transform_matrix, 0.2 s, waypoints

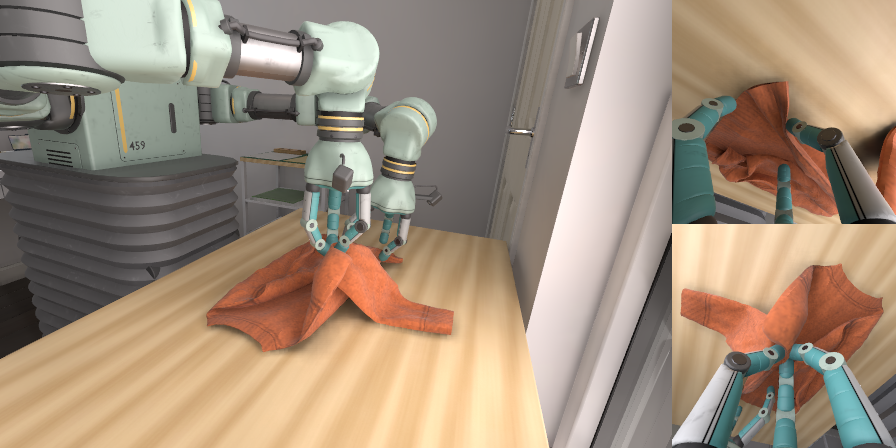R 563 -114 865, 0 0 -100, -99 10 0, 4, tips 0 -7 146, 9 8 147, -8 8 147. L 587 65 795, -13 1 -99, 91 -40 -12, 81, tips 0 11 149, 58 -33 146, -58 -33 146. Base. Camera 725 -540 1050, -34 89 -32, 93 37 5
right matrix: -0.101 -0.995 0.000 0.563 -0.995 0.101 0.000 -0.114 0.000 0.000 -1.000 0.865; gripper: 0.004; thumb: 0.000 -0.007 0.146; index: 0.009 0.008 0.147; middle: -0.008 0.008 0.147
left matrix: 0.401 0.907 -0.130 0.587 0.915 -0.403 0.011 0.065 -0.042 -0.123 -0.991 0.795; gripper: 0.081; thumb: 0.000 0.011 0.149; index: 0.058 -0.033 0.146; middle: -0.058 -0.033 0.146
base: 0.000 0.000 0.000

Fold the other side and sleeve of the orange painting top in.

right matrix: -0.101 -0.995 0.000 0.563 -0.995 0.101 0.000 -0.114 0.000 0.000 -1.000 0.864; gripper: 0.000; thumb: 0.000 -0.001 0.142; index: 0.008 0.005 0.146; middle: -0.008 0.004 0.146
left matrix: 0.345 0.931 -0.120 0.589 0.938 -0.346 0.007 0.077 -0.035 -0.115 -0.993 0.793; index: 0.058 -0.034 0.147; middle: -0.058 -0.034 0.146
